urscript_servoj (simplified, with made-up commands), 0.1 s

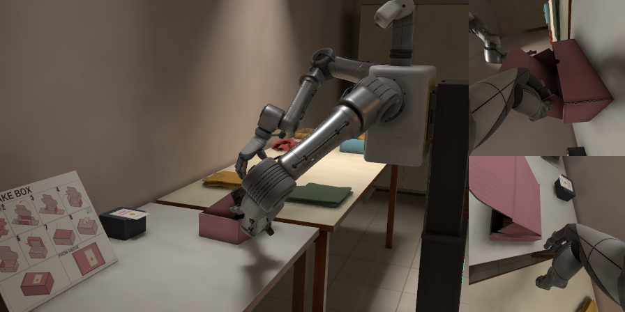R joints 89 59 -116 122 47 -44 53, 578 -191 948, -6 -34 -94, 70 66 -28, 66, tips 12 9 134, 25 91 136, 7 91 136, -11 92 131. L joints 34 56 -81 105 -81 -29 73, 545 101 896, 90 -13 -41, 2 97 -26, 0, tips 19 -49 130, 25 -61 134, 7 -63 135, -11 -64 133. Torso joints 800. Base. Camera -173 1750 1429, 39 -90 -19, -92 -40 2
right: servoj([1.5569, 1.0305, -2.0200, 2.1247, 0.8240, -0.7728, 0.9299])
right: rq_move(92)
right: set_thumb([0.012, 0.009, 0.134])
right: set_index([0.025, 0.091, 0.136])
right: set_middle([0.007, 0.091, 0.136])
right: set_ring([-0.011, 0.092, 0.131])
left: servoj([0.5903, 0.9701, -1.4148, 1.8364, -1.4128, -0.5146, 1.2810])
left: rq_move(255)
left: set_thumb([0.019, -0.049, 0.130])
left: set_index([0.025, -0.061, 0.134])
left: set_middle([0.007, -0.063, 0.135])
left: set_ring([-0.011, -0.064, 0.133])
set_torso([0.800])
set_base([0.000, 0.000, 0.0000])

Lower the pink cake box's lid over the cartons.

right: servoj([1.6318, 0.9087, -2.0283, 1.9693, 1.1907, -0.7250, 0.7922])
right: rq_move(76)
right: set_thumb([0.011, 0.005, 0.134])
right: set_index([0.025, 0.096, 0.136])
right: set_middle([0.007, 0.096, 0.136])
right: set_ring([-0.011, 0.096, 0.131])
left: servoj([0.5898, 0.9691, -1.4143, 1.8347, -1.4121, -0.5159, 1.2814])
left: set_thumb([0.025, -0.081, 0.109])
left: set_index([0.021, -0.037, 0.121])
left: set_middle([0.006, -0.057, 0.132])
left: set_ring([-0.011, -0.060, 0.132])
set_base([0.000, 0.000, -0.0002])
